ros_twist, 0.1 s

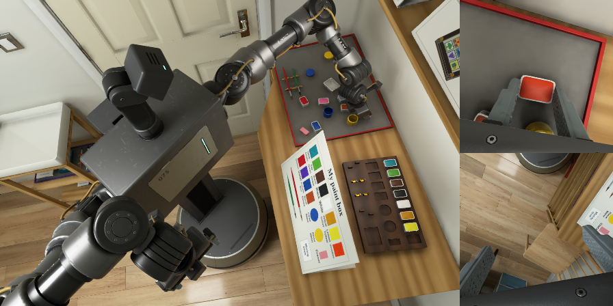R 354 -154 490, 0 0 -100, 0 100 0, 110. L 357 679 32, 26 34 -90, 80 -60 0, 41. Base. Camera 533 -78 1178, -39 21 -90, 73 67 -16

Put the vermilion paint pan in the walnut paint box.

right_twist: {linear: {x: 0.000, y: 0.000, z: 0.000}, angular: {x: 0.00, y: 0.00, z: 0.00}}
right_gripper: {position: 0.110}
left_twist: {linear: {x: 0.009, y: -0.012, z: 0.140}, angular: {x: 0.00, y: 0.00, z: -0.09}}
left_gripper: {position: 0.035}
cmd_vel: {linear: {x: 0.000, y: 0.000}, angular: {z: 0.00}}
